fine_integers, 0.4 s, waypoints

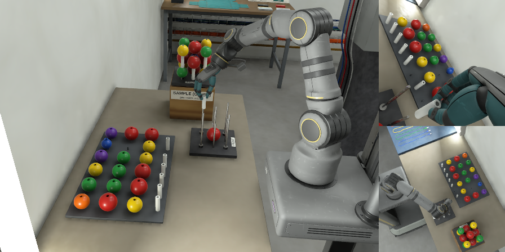R 382 -277 200, 1 0 -100, 90 43 1, 4, tips 13 30 104, 17 52 105, 3 42 104. Base. Camera 396 811 747, 3 -85 -53, -100 -6 4
38216,-27721,19983,16723,26538,77,394,1279,3042,10366,1737,5156,10541,337,4237,10449,0,0,0

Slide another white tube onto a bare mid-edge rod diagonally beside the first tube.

38216,-27721,17983,16726,26558,58,0,1320,3374,10246,1782,4785,10403,337,4184,10449,17,44,-4
